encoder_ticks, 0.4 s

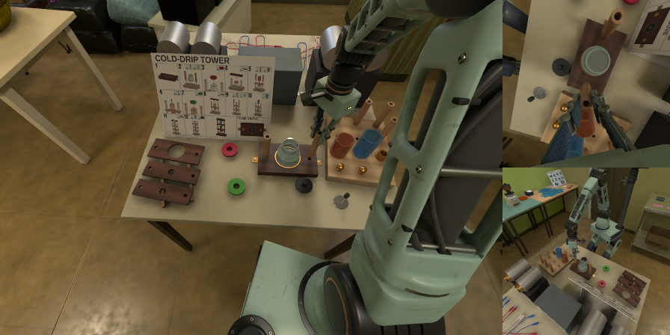R joints -21 24 -11 112 6 44 47, 463 97 158, 0 0 -100, 64 77 0, 21. Torso joints 315. Base. Camera -16 156 696, 49 16 -86, 32 -95 0
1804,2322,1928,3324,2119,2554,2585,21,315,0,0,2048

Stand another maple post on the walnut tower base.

1807,2333,1929,3326,2122,2541,2581,0,315,0,0,2048
